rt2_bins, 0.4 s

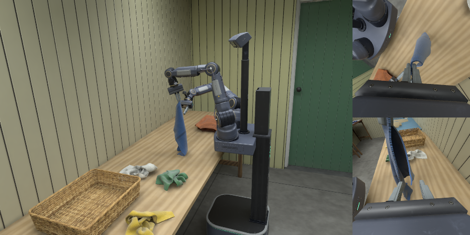R 458 31 1084, 8 84 -53, 99 -10 0, 44. L 429 127 1202, -22 -13 -97, 83 49 -26, 3. Base. Camera -320 1836 1612, 40 -87 -28, -91 -40 -5

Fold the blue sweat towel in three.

0 130 154 114 129 128 127 159 128 128 128 128 128 128 255 128 128 128
